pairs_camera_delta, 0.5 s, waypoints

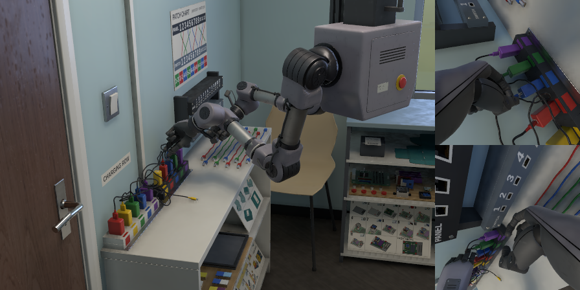R -33 -49 2074, -53 38 -76, -45 64 63, 9, tips 16 29 108, 22 63 109, 5 44 74, -11 40 66, -27 38 59. L -179 24 1902, -75 66 -8, 18 9 -98, 0, tips 25 -37 124, 21 -51 119, 5 -51 123, -11 -32 67, -26 -32 61. Base. Camera 785, -3 -94 -34

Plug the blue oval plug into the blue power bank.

R: position x=+0 y=+0 z=+0 grip=+1 thumb thumb_x=+0 thumb_y=+0 thumb_z=+0 index index_x=+0 index_y=+0 index_z=+0 middle middle_x=+0 middle_y=+0 middle_z=+0 ring ring_x=+0 ring_y=+0 ring_z=+0 little little_x=+0 little_y=+0 little_z=+0 | L: position x=-1 y=+5 z=+1 rotation rx=+0.5 ry=-2.2 rz=-1.0 thumb thumb_x=+1 thumb_y=-36 thumb_z=-20 index index_x=-2 index_y=+19 index_z=-12 middle middle_x=+0 middle_y=-1 middle_z=+0 ring ring_x=+0 ring_y=+0 ring_z=+0 little little_x=+0 little_y=-1 little_z=+0 | base forward=+0 left=+0 turn_left=+0.0
